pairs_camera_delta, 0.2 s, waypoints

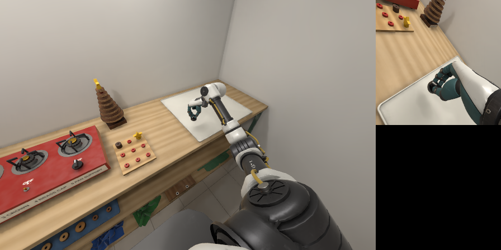R 36 -56 787, -3 71 70, -89 -34 31, 6, tips 15 36 124, 24 58 125, 4 56 125, -10 41 57, -21 40 52. Base. Head -36 41. Camera 611, 3 -71 -70

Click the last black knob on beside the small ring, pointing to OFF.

position x=-10 y=-13 z=-15 rotation rx=-0.4 ry=+7.5 rz=+7.4 grip=-6 thumb thumb_x=+3 thumb_y=+26 thumb_z=-12 index index_x=-2 index_y=-13 index_z=-5 middle middle_x=+1 middle_y=-14 middle_z=-7 ring ring_x=-1 ring_y=+1 ring_z=-1 little little_x=+0 little_y=+0 little_z=+0 | base forward=+0 left=+0 turn_left=+0.0
